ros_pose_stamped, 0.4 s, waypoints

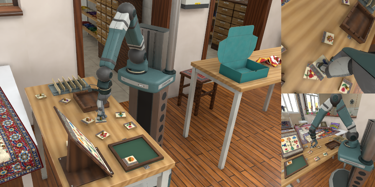R 503 116 89, 33 50 -80, -44 -67 -60, 0, tips 45 49 118, 20 43 118, 5 41 112. Base. Camera 1399 936 864, -74 -49 -46, -58 82 5
pose: {position: {x: 0.5035, y: 0.1164, z: 0.0894}, orientation: {x: -0.909, y: 0.270, z: -0.090, w: 0.304}}
gripper: {position: 0.0000}
thumb: {thumb_x: 0.0452, thumb_y: 0.0486, thumb_z: 0.1182}
index: {index_x: 0.0202, index_y: 0.0431, index_z: 0.1178}
middle: {middle_x: 0.0048, middle_y: 0.0411, middle_z: 0.1120}
base: {forward: 0.0000, left: 0.0000, turn_left: 0.000}

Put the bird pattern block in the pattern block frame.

pose: {position: {x: 0.5212, y: 0.2342, z: 0.0829}, orientation: {x: -0.928, y: 0.199, z: -0.064, w: 0.309}}
thumb: {thumb_x: 0.0436, thumb_y: 0.0487, thumb_z: 0.1186}
index: {index_x: 0.0201, index_y: 0.0427, index_z: 0.1178}
